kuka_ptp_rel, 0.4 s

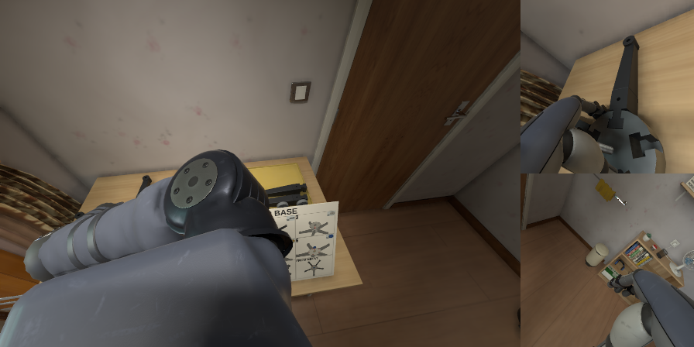R joints -3 124 18 121 101 -55 45, 462 -312 549, 0 0 -100, 100 0 0, 96, tips 15 -12 123, 21 106 124, 4 106 125, -13 107 122, -28 104 102. L joints -65 11 53 56 59 -16 34, -320 636 41, 0 0 -100, 41 -91 0, 94, tips 15 6 125, 24 -103 125, 6 -102 126, -10 -41 59, -22 -40 53. Torso joints 876. Base. Head 72 48. Camera 75 75 786, 21 63 -74, 95 -32 0

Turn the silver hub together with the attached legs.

R: PTP_REL {A1 0.00, A2 -0.02, A3 -0.01, A4 -0.05, A5 0.02, A6 -0.01, A7 -0.06}
L: PTP_REL {A1 -1.11, A2 -5.61, A3 10.95, A4 9.61, A5 -4.46, A6 -9.34, A7 -2.77}
L: GRIP(95.7)
L: SET_thumb({thumb_x -0.2, thumb_y 1.4, thumb_z -0.3})
L: SET_ring({ring_x 1.1, ring_y 2.4, ring_z 3.6})
L: SET_little({little_x 0.8, little_y 0.8, little_z 2.8})
